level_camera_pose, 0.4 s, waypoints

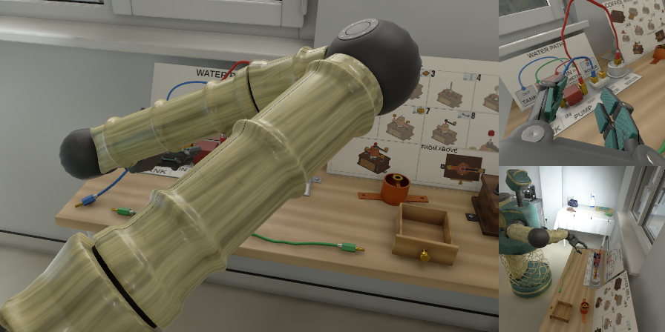R -140 480 807, 56 34 75, 58 48 -65, 60. Camera 619, 1 55 83, 100 -1 0
R465620452556534575558548435060

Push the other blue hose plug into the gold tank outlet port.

R437623447536577553542537417060
